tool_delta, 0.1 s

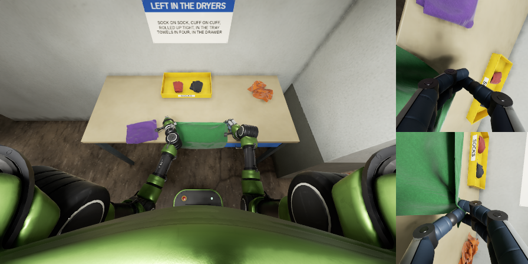R 195 811 480, -31 47 83, -16 -88 44, 0, tips 0 -2 145, 12 2 147, -12 3 147. L -193 808 480, -23 76 60, -26 -64 72, 0, tips 0 4 145, 12 1 146, -12 -5 148. Base. Head 0 63. Camera 1784, 0 89 45, 100 0 0

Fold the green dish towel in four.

R489506530499500500500t500523486i500482490m500480490 L490516526500500500500t500478487i500516491m500522488 E500500
